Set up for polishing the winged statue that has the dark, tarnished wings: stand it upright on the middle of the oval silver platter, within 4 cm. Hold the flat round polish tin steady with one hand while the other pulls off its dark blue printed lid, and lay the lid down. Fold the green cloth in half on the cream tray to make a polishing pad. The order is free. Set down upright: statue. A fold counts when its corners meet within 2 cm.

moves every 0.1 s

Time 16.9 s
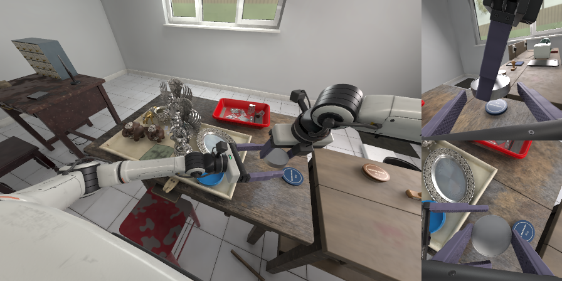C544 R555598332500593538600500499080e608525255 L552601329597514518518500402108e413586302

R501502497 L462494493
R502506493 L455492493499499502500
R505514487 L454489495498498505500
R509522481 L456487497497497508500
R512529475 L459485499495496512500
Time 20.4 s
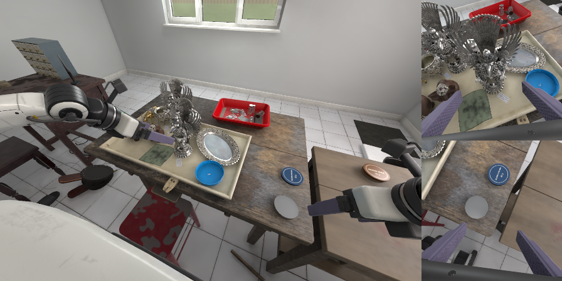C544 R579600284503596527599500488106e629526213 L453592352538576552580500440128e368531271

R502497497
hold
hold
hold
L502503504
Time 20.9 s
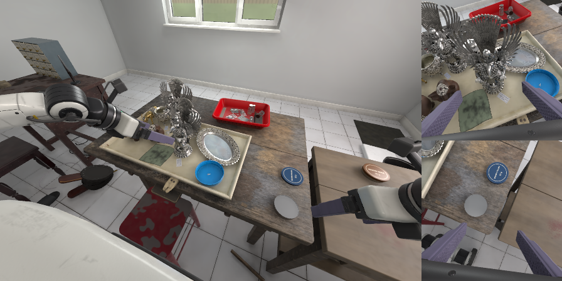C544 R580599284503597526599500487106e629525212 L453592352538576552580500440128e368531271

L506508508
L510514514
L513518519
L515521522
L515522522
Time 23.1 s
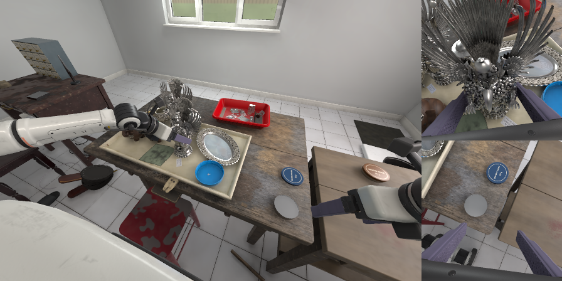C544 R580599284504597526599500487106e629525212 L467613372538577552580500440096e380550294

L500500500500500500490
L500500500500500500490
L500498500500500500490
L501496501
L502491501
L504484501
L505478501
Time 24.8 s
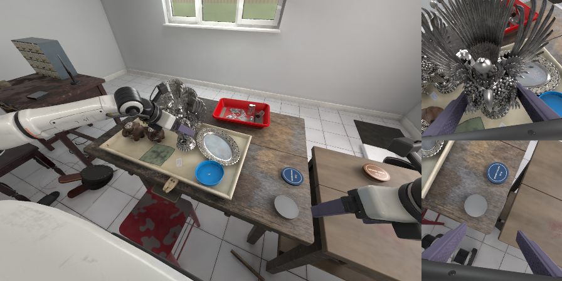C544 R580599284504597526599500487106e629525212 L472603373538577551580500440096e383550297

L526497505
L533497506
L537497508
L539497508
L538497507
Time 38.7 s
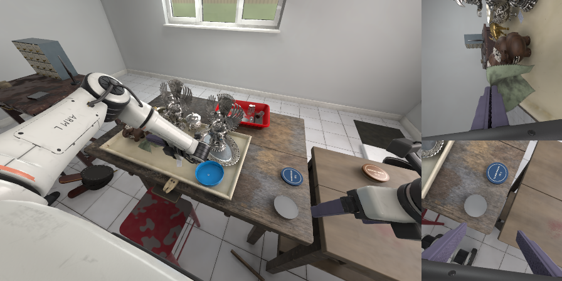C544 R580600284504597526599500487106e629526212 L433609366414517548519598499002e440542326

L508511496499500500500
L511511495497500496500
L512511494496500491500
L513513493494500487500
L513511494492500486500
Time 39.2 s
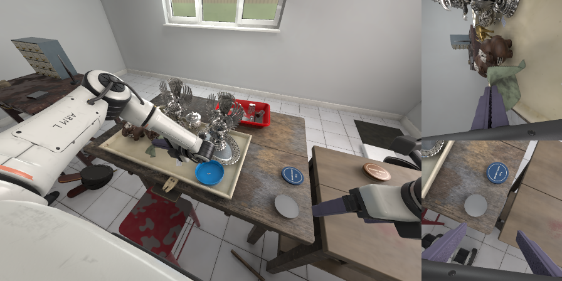C544 R580598284503597526599500487106e629525212 L440614363418534546533594491002e441540326

L514510495492501485500
L513511495492501484500
L511510496491501483500
L510510497491501483500
L509510498492501484500
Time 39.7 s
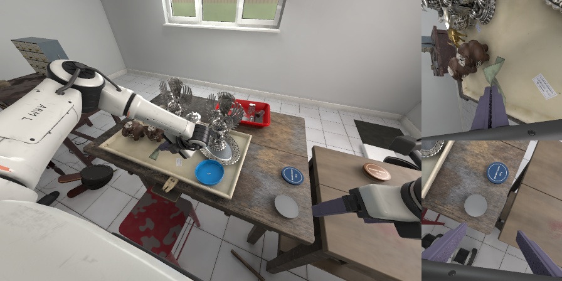C544 R580598284503597526599500487106e629525212 L446619361434564539560577476002e430535325

L508510499492502485500
L507508499492502486500
L505507499493502488500
L504505500495501491500
L502503500497500494500
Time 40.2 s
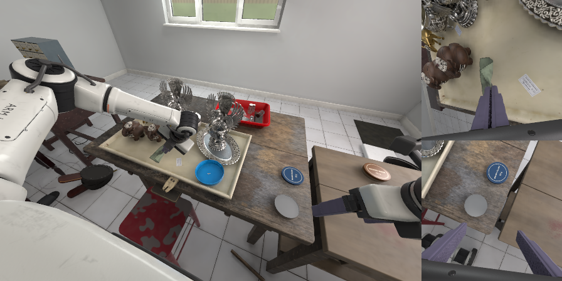C544 R580598284503597526599500487106e629525212 L449623360451581532574558466002e419533322

L501502500
hold
L500500500
hold
L500500500500501500500
L499501502
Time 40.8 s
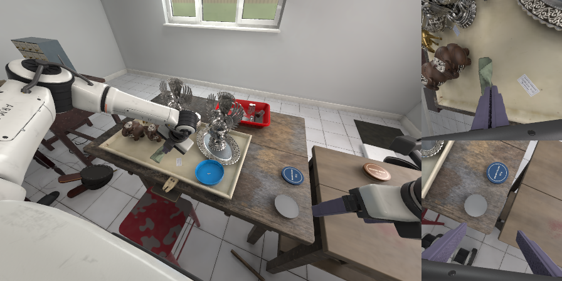C544 R580598284504597526599500487106e629525212 L449624360452582532574557465002e417533321

L498501504500502499500
L496502507499504498500
L495503510499506498500
L494504512499506498500
L493504512499506498500
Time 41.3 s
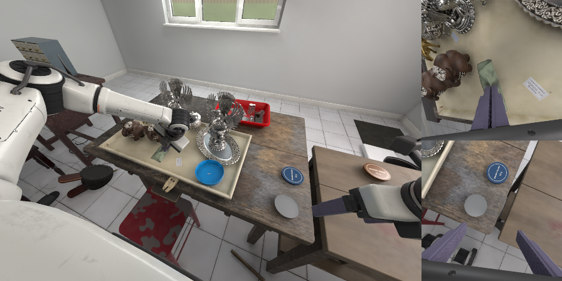C544 R580598284503597526599500487106e629525212 L447625365458584534573554458002e413533320

L492505511499506499500
L491506509499504499500
L491507507
L491507506
L492507504
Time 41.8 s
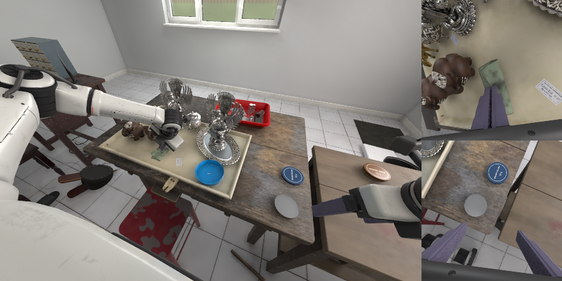C544 R580598284503597526599500487106e629525212 L442629370460585535571553454002e409535318

L493507503
L495507503
L496506503
L497504502
L498503501
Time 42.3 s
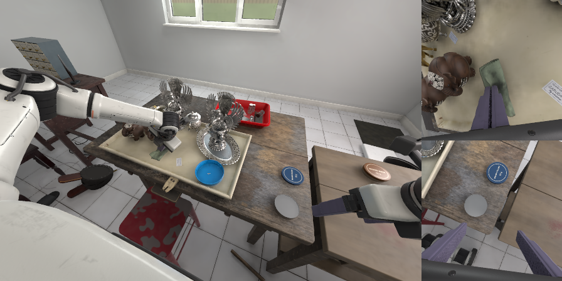C544 R580598284504597526599500487106e629525212 L439632371460585535571553454002e409536318

hold
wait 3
L501499500
L502497499500498500500
L504495498500496501500
L506494497501494501500
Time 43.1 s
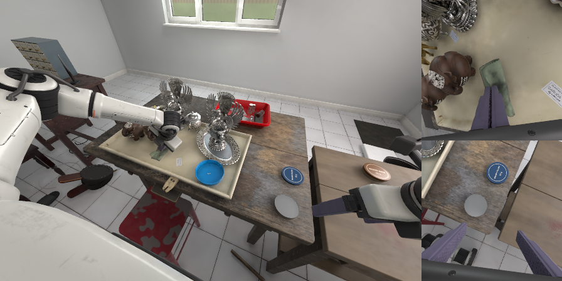C544 R580598284504597526599500487106e629525212 L440631371459584534572553456002e410536319

L507493496501492501500
L508493495500492501500
L509493494500492502500
L509493494501491502500
L508494495501492501500
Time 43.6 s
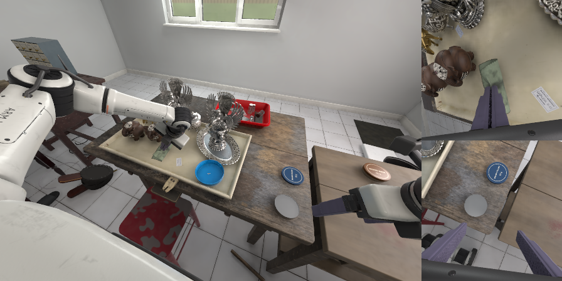C544 R580598284504597526599500487106e629525212 L445627368452583529577556469002e417535321

L507496495500494501500
L505497496500495501500
L503498498
L501499500501499500500
hold
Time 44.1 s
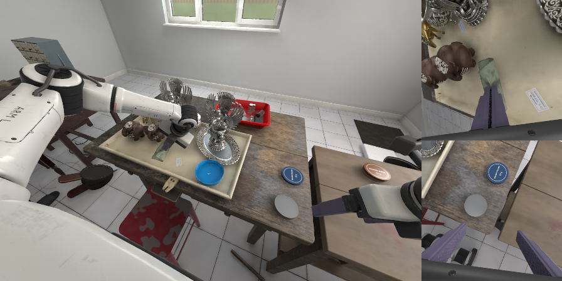C544 R580598284504597526599500487106e629525212 L447625366449582525578557475002e420535322

hold
L499500501499500499500
L497501502499499498500
L494502504499499498500
L492503504499499498500
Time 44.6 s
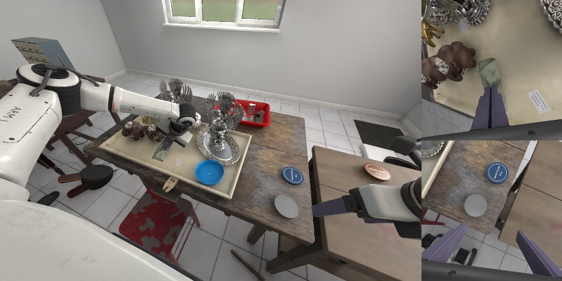C544 R580598284504597526599500487106e629525212 L446626367450583524580555475002e419536322

L491505504499499498500
L490507504500500498500
L489507503500500499500
L490507503
L492507503
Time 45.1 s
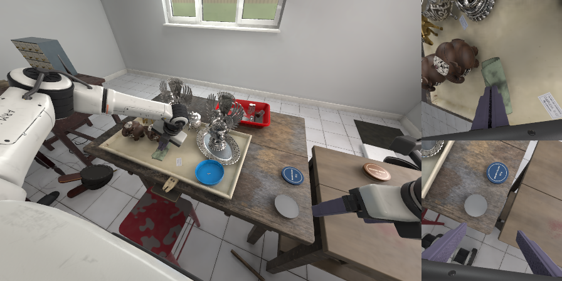C544 R580598284503597526599500487106e629525212 L440629369452585523581553475002e415537321

L493507502
L495506501
L496505501
hold
hold
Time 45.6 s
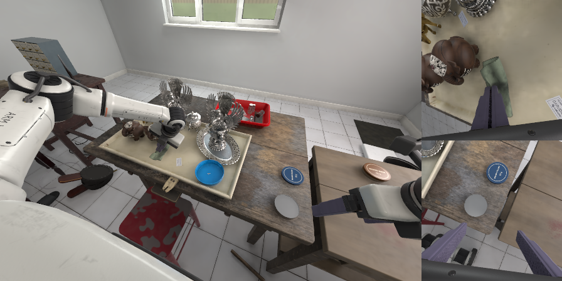C544 R580598284504597526599500487106e629525212 L438632370452585523581553475002e414538320

hold
L500500500500500500514
hold
hold
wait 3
L500499500
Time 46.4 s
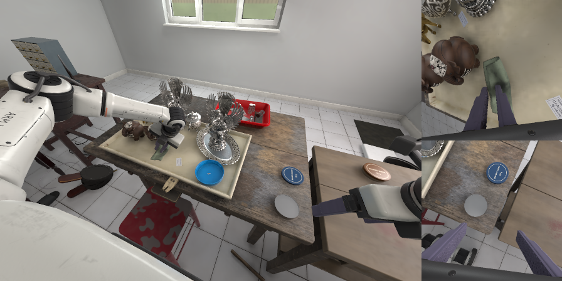C544 R580598284504597526599500487106e629525212 L438632370452585523581553475016e414538320

hold
L501499500
L501498500500500499500
L501496500
L502494499499500498500
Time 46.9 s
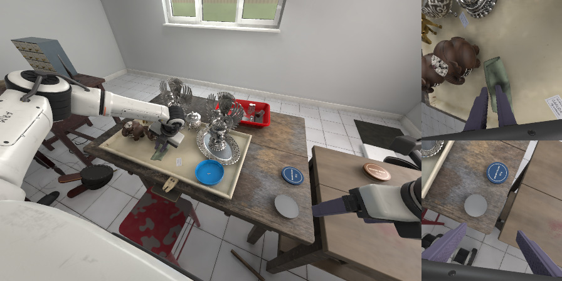C544 R580598284504597526599500487106e629525212 L438631370453585523582552475016e413538320

L504491499498500496500
L505487499497500494500
L505483500497501492540
L505481501496502490540
L504478504495503488540
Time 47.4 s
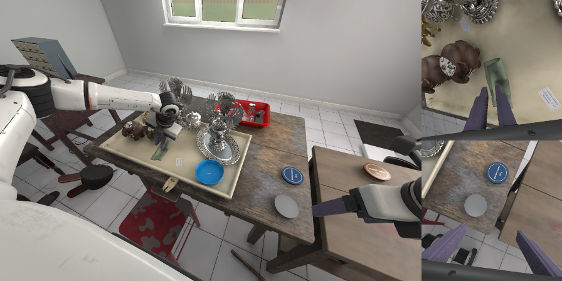C544 R580598284503597526599500487106e629525212 L441623370465592519587540471016e407534317

L502475506495504486540e478490487
L500474507495505485540e478491486
L500475507495506486540
L500478506495505488540
L500482505496503490525
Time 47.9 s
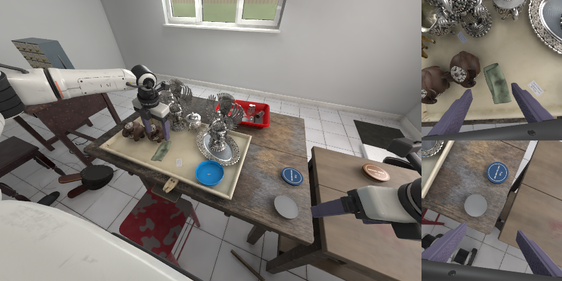C544 R580599284503597526599500487106e629525212 L441611373491599512591513460094e397532311

L500489503498502494500
L500496501499501497500
hold
hold
L500500500
L500501501500500500460
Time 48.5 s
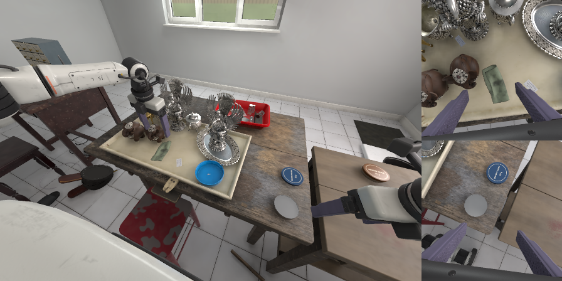C544 R580599284504597526599500487106e629525212 L441608374498600509591506458099e396532310

L501502501500499500460
L502504501501498500460
L503507502501496499500
L504510502501495498460
L505511503501495497460
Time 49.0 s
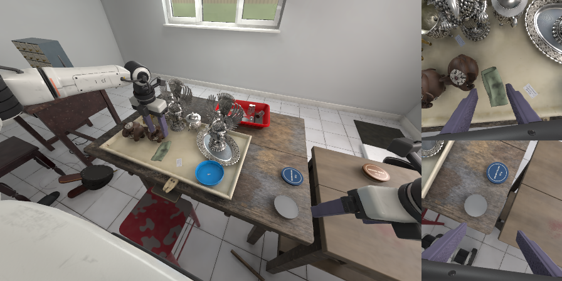C544 R580599284504597526599500487106e629525212 L442611375499599510593505463059e396533310

L505511503501494497460
L505511504501494497460
L505512504501495497477
L505514504501495497500
L505516504501495498500
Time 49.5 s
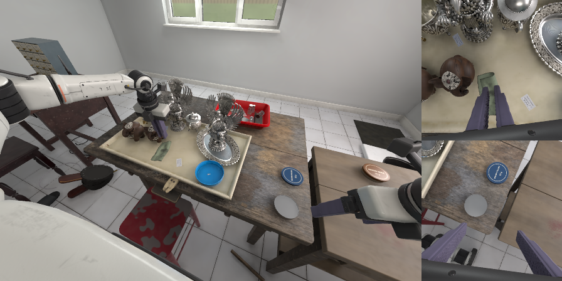C544 R580599284504597526599500487106e629525212 L445618377503599512596500473012e397535311

L504518504501497499500
L503519504501498499500
L502519504
L501517503
L501515502
